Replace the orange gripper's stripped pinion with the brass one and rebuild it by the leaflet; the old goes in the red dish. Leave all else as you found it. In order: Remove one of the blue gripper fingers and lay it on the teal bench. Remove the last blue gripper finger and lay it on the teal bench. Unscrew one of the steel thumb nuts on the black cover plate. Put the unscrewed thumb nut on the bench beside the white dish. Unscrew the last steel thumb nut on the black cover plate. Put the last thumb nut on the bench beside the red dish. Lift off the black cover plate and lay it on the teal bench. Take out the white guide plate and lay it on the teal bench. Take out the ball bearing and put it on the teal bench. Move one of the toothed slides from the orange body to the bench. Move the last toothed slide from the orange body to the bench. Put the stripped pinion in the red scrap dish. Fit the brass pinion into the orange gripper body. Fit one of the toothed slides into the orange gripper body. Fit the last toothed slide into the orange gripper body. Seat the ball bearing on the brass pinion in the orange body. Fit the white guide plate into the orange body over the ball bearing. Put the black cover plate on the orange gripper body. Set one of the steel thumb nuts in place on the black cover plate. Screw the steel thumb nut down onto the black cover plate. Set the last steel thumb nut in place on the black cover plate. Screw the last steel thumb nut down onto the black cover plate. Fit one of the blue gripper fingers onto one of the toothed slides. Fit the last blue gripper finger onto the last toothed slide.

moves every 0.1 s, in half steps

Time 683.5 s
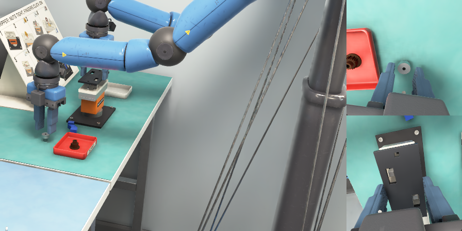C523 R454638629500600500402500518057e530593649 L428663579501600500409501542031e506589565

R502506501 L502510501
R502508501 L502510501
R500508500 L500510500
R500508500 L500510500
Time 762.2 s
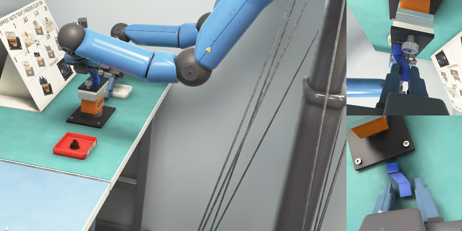C523 R456668663480582446406500534034e541600673 L453631623515562577402500518017e522600563

hold
hold
hold
hold
L500502500
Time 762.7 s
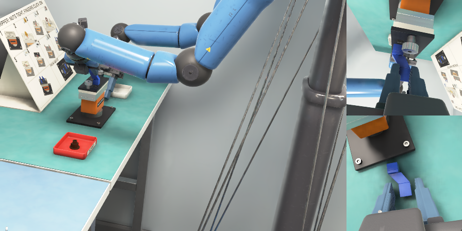C523 R456668663481582446406500534034e541600673 L453631623515562577402500518017e523600563

L500506500
R500500500 L500508500
L500510500
L500514500
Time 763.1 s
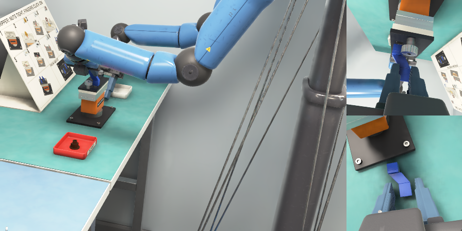C523 R456668663480582446406500534034e541600673 L453632623515561578402500518017e522600563

L500518500
hold
L502512501
L502506501
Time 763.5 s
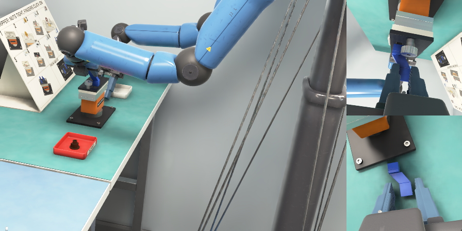C523 R456668663480582446406500534034e541600673 L453632623515561578402500518017e522600563

L502502501
L502498501
L502496501
hold
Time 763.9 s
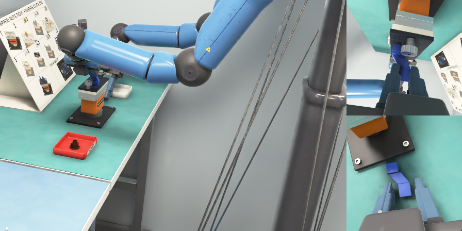C523 R455668663481582446406500534034e541600673 L453632623515562577402500518017e523600563

hold
R502500501500500500466 L501498498500500500513
hold
hold
L500498500
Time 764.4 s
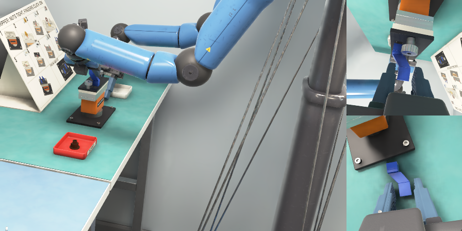C523 R456668664481582446406500534024e541600673 L453632623514562577402500518030e523600563

hold
hold
R500498500
R500484500 L501496496
